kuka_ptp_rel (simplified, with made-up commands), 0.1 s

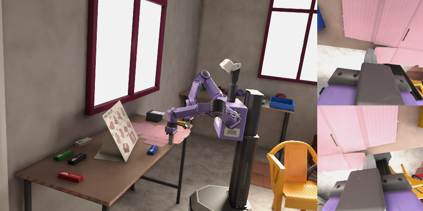R joints 144 30 43 134 -45 -59 109, 340 -103 19, 1 5 -100, -32 -95 -5, 0. L joints 139 52 34 112 -43 -79 43, 466 267 20, -2 -5 -100, -32 -94 5, 0. Torso joints 562. Base. Camera 489 2154 731, 4 -97 -23, -99 -7 9

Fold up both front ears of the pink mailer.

R: PTP_REL {A1 0.02, A2 0.75, A3 1.10, A4 -0.40, A5 1.10, A6 -0.98, A7 -0.18}
L: PTP_REL {A1 0.72, A2 0.21, A3 0.44, A4 -0.09, A5 1.81, A6 -0.94, A7 -0.12}
